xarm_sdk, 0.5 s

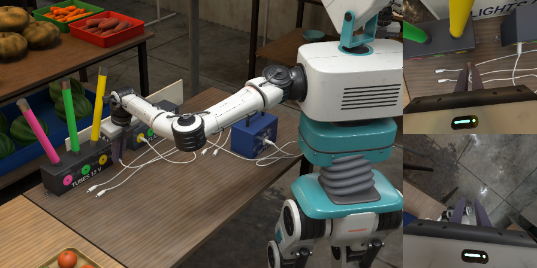R 450 -281 232, 0 0 -100, -35 -94 0, 30. L 209 722 68, 17 14 -97, 66 -75 1, 10. Base. Camera -1239 670 1068, 83 -14 -54, -16 -99 0
right.set_servo_cartesian([450.3, -280.6, 231.5, -179.9, 0.2, -20.3])
right.set_gripper_position(197)
left.set_servo_cartesian([208.8, 722.1, 68.0, 179.7, -12.9, 41.4])
left.set_gripper_position(69)
base.move(0.0, 0.0, 0.0)

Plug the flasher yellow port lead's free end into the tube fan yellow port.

right.set_servo_cartesian([450.6, -280.6, 231.6, -179.9, 0.1, -20.3])
left.set_servo_cartesian([201.4, 747.6, 53.2, 180.2, -13.0, 41.3])
left.set_gripper_position(3)
